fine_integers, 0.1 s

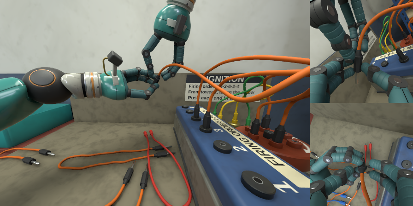R 518 -42 1088, 34 26 -90, 23 -96 -19, 27, tips 0 -22 145, 12 22 146, -12 22 146. L 523 -28 1053, 43 -90 -1, -69 -32 -65, 9, tips 0 7 145, 12 -19 146, -12 -19 147. Base. Head -4 13. Camera 201 -7 1071, 97 -7 -23, -7 -100 0
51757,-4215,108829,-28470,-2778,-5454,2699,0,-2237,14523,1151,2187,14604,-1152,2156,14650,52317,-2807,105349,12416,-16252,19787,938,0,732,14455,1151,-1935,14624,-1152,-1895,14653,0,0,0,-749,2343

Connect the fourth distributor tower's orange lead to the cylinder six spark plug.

51876,-3925,107528,-28487,-2817,-5418,2654,0,-2191,14544,1152,2189,14613,-1151,2145,14655,52324,-2801,105346,12416,-16242,19785,0,0,-446,13871,1151,-1000,14324,-1152,-818,14274,-6,1,-3,-751,2343
